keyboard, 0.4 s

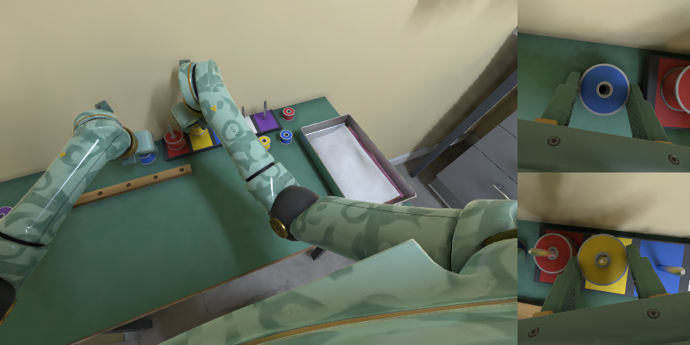R -170 451 447, -32 87 38, 77 0 64, 48. L -315 497 384, -13 87 49, 97 0 25, 49. Base. Head -20 57. Camera 524, 0 84 54, 100 0 0

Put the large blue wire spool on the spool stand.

R> d1 f10 x10 L> x10
